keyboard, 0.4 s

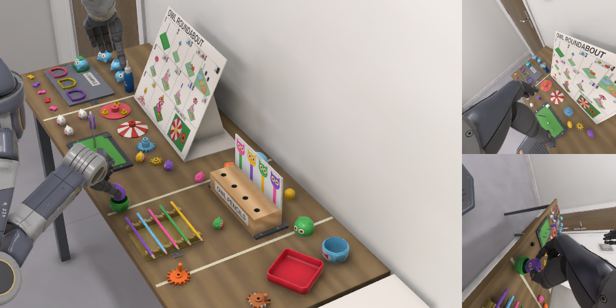R -272 1030 1348, 47 81 36, -61 0 80, 13, tips 15 27 124, 16 66 125, 7 44 64, -10 41 57, -22 41 52. L -266 811 1572, 17 98 -8, 31 -13 -94, 96, tips 15 12 123, 21 -106 124, 4 -106 125, -13 -107 122, -28 -104 102. Camera 1093, 0 57 82, 100 1 0

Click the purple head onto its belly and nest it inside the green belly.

R> d2 r5 w1 k7 j10 x13 index -1 0 0 ring -1 1 -1
